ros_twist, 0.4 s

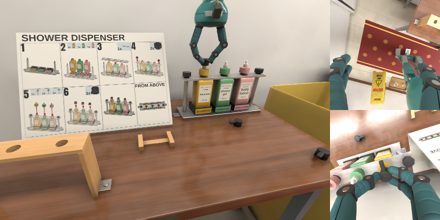R 570 -378 193, 1 0 -100, 48 87 0, 12, tips 0 -16 144, 12 13 146, -12 13 146. L 343 380 351, 0 0 -100, 0 -100 0, 126, tips 0 75 145, 12 -74 147, -12 -74 147. Base. Head -27 27. Camera 190 -41 264, 79 -40 -45, -45 -89 0

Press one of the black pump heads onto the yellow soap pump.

right_twist: {linear: {x: 0.001, y: 0.001, z: 0.006}, angular: {x: 0.00, y: 0.00, z: 0.00}}
right_gripper: {position: 0.000}
right_thumb: {thumb_x: 0.000, thumb_y: -0.031, thumb_z: 0.017}
right_index: {index_x: 0.000, index_y: 0.024, index_z: 0.013}
right_middle: {middle_x: 0.000, middle_y: 0.024, middle_z: 0.013}
left_twist: {linear: {x: 0.000, y: 0.000, z: 0.000}, angular: {x: 0.00, y: 0.00, z: 0.00}}
left_gripper: {position: 0.126}
left_thumb: {thumb_x: 0.000, thumb_y: 0.000, thumb_z: 0.000}
left_index: {index_x: 0.000, index_y: 0.000, index_z: 0.000}
left_middle: {middle_x: 0.000, middle_y: 0.000, middle_z: 0.000}
cmd_vel: {linear: {x: 0.000, y: 0.000}, angular: {z: 0.000}}
head: {pan: 0.00, tilt: 0.00}
